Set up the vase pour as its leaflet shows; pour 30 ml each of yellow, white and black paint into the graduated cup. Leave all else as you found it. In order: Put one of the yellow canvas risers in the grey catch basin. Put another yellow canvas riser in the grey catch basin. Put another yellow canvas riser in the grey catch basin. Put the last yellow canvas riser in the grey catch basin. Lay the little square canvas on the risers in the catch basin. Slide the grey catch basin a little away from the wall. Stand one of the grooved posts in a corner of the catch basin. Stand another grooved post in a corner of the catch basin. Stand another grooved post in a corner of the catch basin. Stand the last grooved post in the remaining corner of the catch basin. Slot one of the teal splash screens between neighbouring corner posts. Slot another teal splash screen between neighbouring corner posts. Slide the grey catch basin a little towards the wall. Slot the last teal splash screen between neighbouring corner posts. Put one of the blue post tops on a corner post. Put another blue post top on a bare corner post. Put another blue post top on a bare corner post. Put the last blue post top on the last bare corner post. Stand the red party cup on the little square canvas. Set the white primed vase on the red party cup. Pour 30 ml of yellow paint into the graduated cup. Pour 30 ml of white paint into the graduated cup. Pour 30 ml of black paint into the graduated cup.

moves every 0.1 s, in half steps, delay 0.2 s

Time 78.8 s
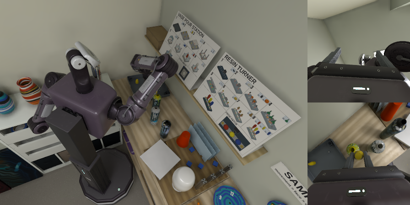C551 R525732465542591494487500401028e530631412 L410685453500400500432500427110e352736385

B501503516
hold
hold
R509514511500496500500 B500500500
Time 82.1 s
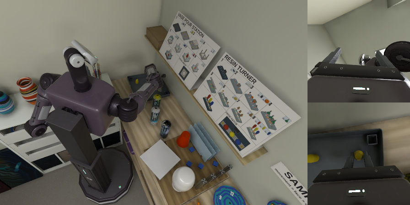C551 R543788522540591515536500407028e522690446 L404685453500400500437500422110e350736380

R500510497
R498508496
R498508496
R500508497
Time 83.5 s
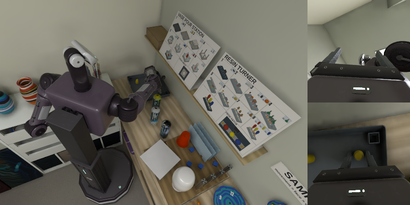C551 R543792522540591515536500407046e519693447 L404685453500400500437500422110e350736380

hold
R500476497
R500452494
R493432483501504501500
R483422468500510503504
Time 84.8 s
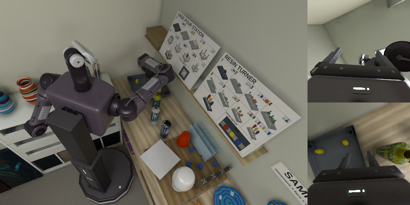C551 R529753498538592506512502401050e535663436 L404685453500400500437500422110e350736380

R463430433497520503500e468412469
R470442444499518501500e470430471
R479458460499514501500e475450477
R486472474497508500500e484472488
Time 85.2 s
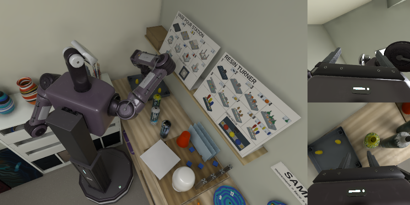C551 R521737483537593500495502400050e530641428 L404685453500400500437500422110e351736380

R493486486497504500500e493490496
hold
hold
hold
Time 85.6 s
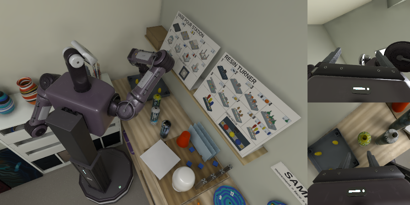C551 R518732478537593497490501401050e527634424 L404685453500400500437500422110e351736380

hold
B500499495
B499498485
B498496474
B497494464
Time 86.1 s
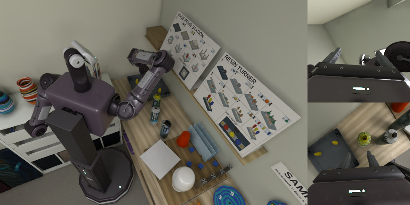C551 R519732478537593496489500401050e527634424 L404685453500400500437500422110e351736380

B497492454
B496491446
B496490439
B495489433
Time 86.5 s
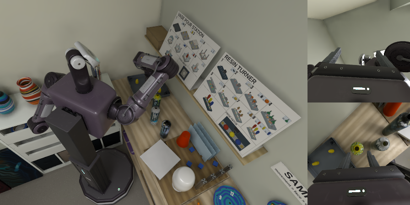C551 R530732466536593492479500402050e533634411 L413685453500400500429500430110e353736386

B495488428
B494488424
B494488423
B494487422
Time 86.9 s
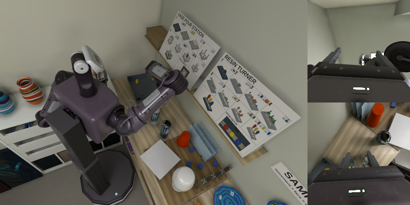C551 R549732439534593485459500409050e540634385 L432685451500400500416500446110e359736398

B495487424
B495488427
B495489431
B495490436
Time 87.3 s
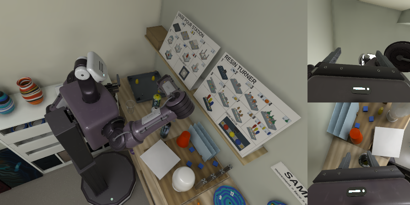C551 R563732404530593478439501421050e541634354 L452685443500400500406500467110e368736409

B495491443
B496492451
B497493460
B498495469
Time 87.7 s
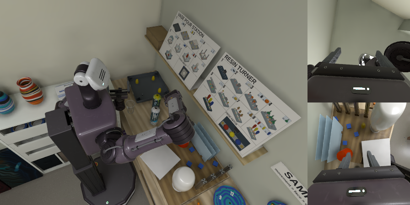C551 R568732373524593472424500435050e537634328 L467685433500400500401500486110e378736417

B499497479
B500498490
hold
hold
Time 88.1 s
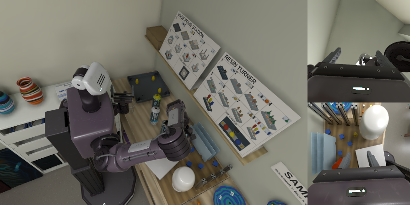C551 R568732357522593470418501443050e532634316 L474685427500400500400500497110e384736420

hold
hold
hold
hold
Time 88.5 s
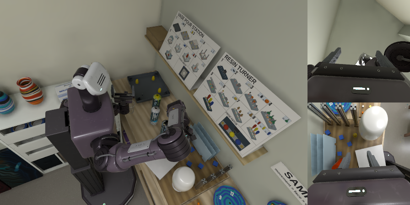C551 R568732357521593470418500443050e532634315 L474685427500400500400500497110e384736420

hold
R518514496502502500500
R539532491504506499500
R560554484506512501500
R576570477508518501500
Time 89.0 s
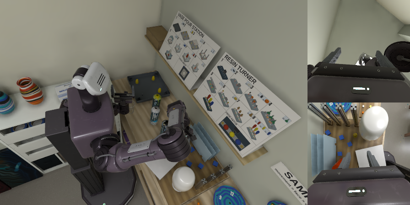C551 R570733356522593470418501443050e533635315 L474685427500400500400500497110e384736420

R571588472508528501500
R554600466504538501500e542586510
R535608459500548502500
R518608453496552503500
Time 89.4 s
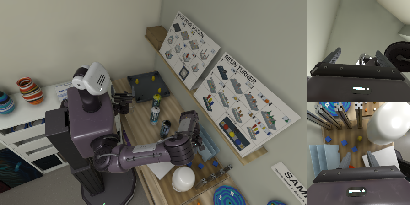C551 R585749352516595472410502456050e540646316 L474685427500400500400500497110e384736420

R507592449490548499500
R501572451486538498500
R499550462486526500500
R496530474490516499500
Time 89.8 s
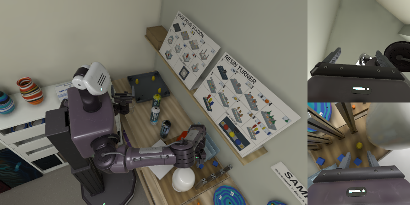C551 R590772342503594465400500492050e547665320 L474685427500400500400500497110e384736420

R496512486
hold
R498498500500500500500
hold
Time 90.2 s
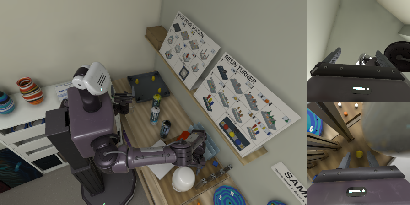C551 R591780335498591458400500506050e547673324 L474685427500400500400500497110e384736420

hold
hold
hold
hold
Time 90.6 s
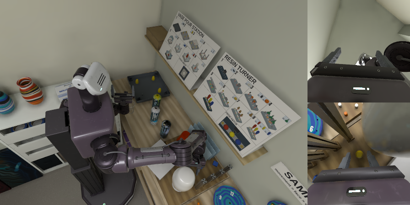C551 R591780336497591458400500506050e547673324 L474685427500400500400500497110e384736420

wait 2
R496514501
R496530501
R496538499
R498538498e501540508
R498532500
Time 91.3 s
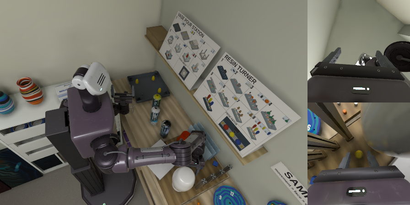C551 R590783336497591458400500506050e548676325 L474685427500400500400500497110e384736420

R498524498
R496512501500500498500
R496502501
hold
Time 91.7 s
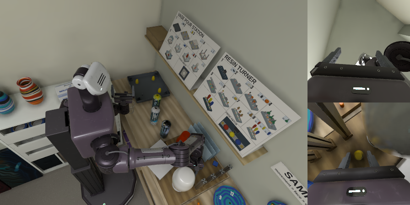C551 R590791335497591458400500506050e547682326 L474685427500400500400500497110e384736420

R498498498500500500460
R498498498500500500460
R498498498500500500460
R498498500500500500460
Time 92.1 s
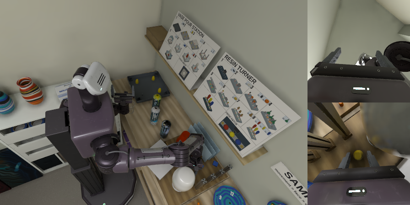C551 R590791336498591458400500506050e547683327 L474685427500400500400500497110e384736420

R498498500500500500469
hold
hold
hold
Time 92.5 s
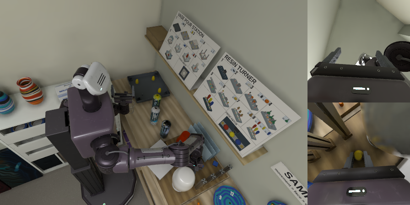C551 R590791336498591458400500506029e547683327 L474685427500400500400500497110e384736420

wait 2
R498482500
R496462501500498500500
R491452509500490500500
R486446518500480500500
R477432536500464500500
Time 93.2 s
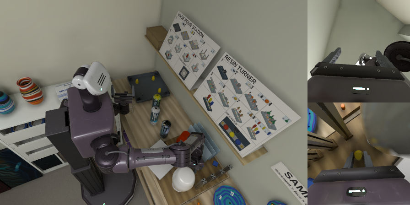C551 R590786336499591458400500504029e548680325 L474685427500400500400500497110e384736420

R471418550500450500500
R466410557498444500500e486424500
R464410560498442500500e480422503
R466410559500440500500e478428501
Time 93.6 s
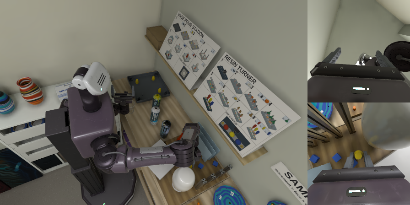C551 R585770345512591460404501473029e547667322 L474685427500400500400500497110e384736420

R468412559500442502500
R469424551500450502500
R474436544500458500500
R482452531500470500500
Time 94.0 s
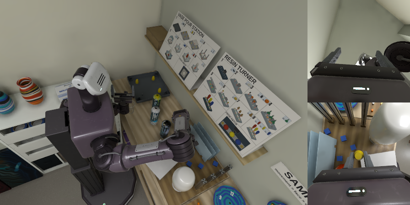C551 R578751358528591468425500434029e542650321 L474685427500400500400500497110e384736420

R489468520500480500500
R493486509500490500500
R496496503
hold
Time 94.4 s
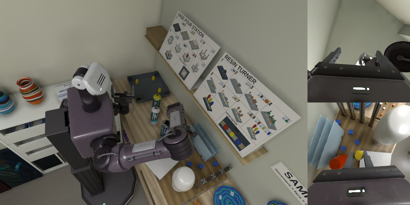C551 R574742365534591475440500420029e539643320 L474685427500400500400500497110e384736420

hold
B500500501
B500501507
B501502518
B501504531
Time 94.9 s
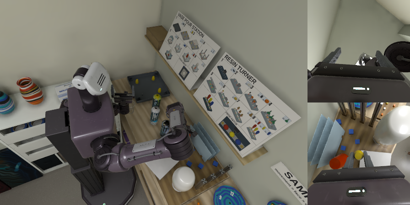C551 R574742365534591475440500420029e538643320 L474685427500400500400500497110e384736420

B501505543
B501507553
B501508561
B501509567
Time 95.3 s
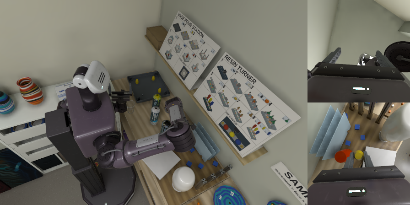C551 R574742378536591478448500415029e542643330 L469685431500400500401500488110e379736417

B502509572
B502509574
B501509574
B501509571
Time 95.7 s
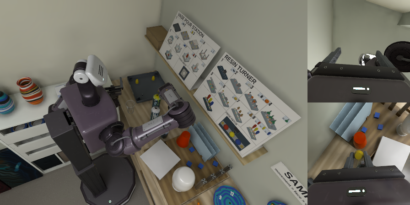C551 R567742410540591486466500406029e545643356 L453685440500400500405500468110e368736407

B501508566
B501507559
B501506550
B501505539
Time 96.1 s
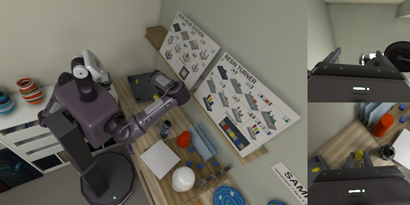C551 R552742441542590495488500401029e543643384 L434685446500400500415500448110e359736395

R502500496 B501504528
B501502515
hold
hold
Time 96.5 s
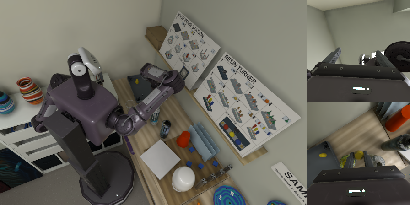C551 R541742458543590500500500400029e539643400 L423685447500400500422500438110e355736387

R494486515502488501500 B500500500
R484476541502474501500
R468476569499460502500
R456486590500448500500
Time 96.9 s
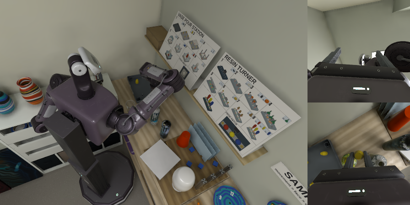C551 R540741460542591502505500400029e539642401 L423685447500400500422500437110e355736387

R447512599501442498500
R442538598501442498500e462524552
R440560595501444498500e460534555
R439572587503446499500e462546555
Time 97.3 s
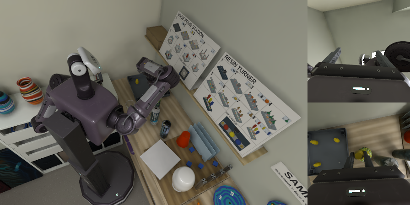C551 R531739478539591517540500409029e533643407 L423685447500400500422500437110e355736387

R438584573503448499500e471562551
R439592560503452499500e493588542
R442600545502458501500e507610532
R448604531501466503500e500604525
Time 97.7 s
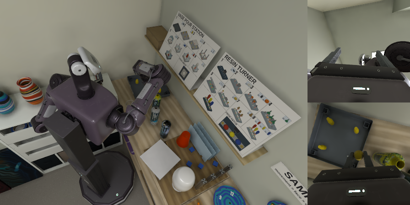C551 R518755498530590531574499433029e524653419 L423685448500400500422500437110e355736387

R460594519501474503500e496590516
R468578512501480503500e490572513
R484558505502488501500e492548507
R497540498e497538501
